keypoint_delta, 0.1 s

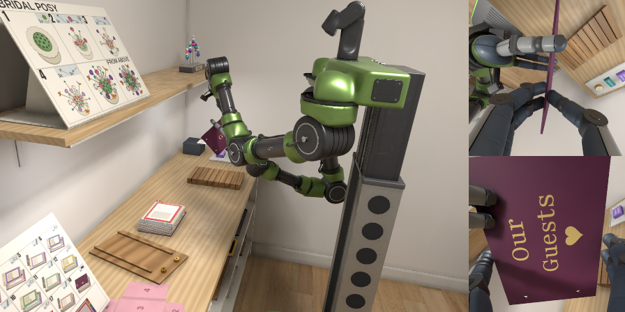R -23 447 1427, -49 -8 87, 54 75 38, 126, tips 0 -81 143, 12 81 143, -12 81 143. L -12 360 1423, 33 93 17, -47 1 88, 0, tips 0 7 144, 12 -7 146, -12 -7 146. Base. Camera 760, 2 36 93, 100 -6 0

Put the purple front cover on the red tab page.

R500500500502503502497497498t500508503i500495502m500495502 L500500500498500504502500496t500479488i500519490m500520489 B500500500
